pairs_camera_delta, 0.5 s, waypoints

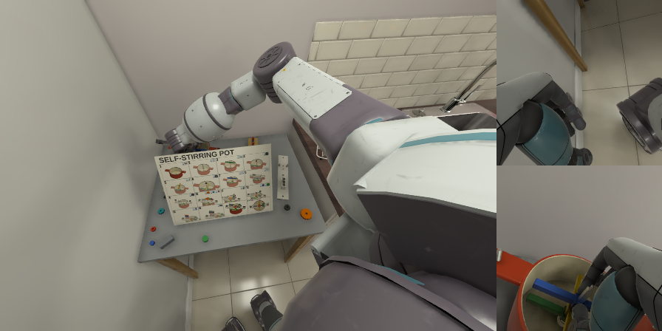R -283 -83 931, -6 52 85, 22 -83 52, 5, tips 24 39 133, 27 73 136, 9 56 78. L -200 749 644, 27 84 47, 53 28 -80, 30, tips 21 -33 153, 30 -83 154, 6 -83 155. Base. Head -36 51. Camera 1532, 0 -63 -78

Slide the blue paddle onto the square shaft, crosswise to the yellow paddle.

R: grip=+3 thumb thumb_x=+0 thumb_y=-2 thumb_z=+0 index index_x=+0 index_y=+1 index_z=+0 middle middle_x=+0 middle_y=+0 middle_z=+0 | L: position x=+0 y=+0 z=+0 grip=+1 thumb thumb_x=+0 thumb_y=+0 thumb_z=+0 index index_x=+0 index_y=-1 index_z=+0 middle middle_x=+0 middle_y=+0 middle_z=+0 | base forward=+0 left=+0 turn_left=+0.0
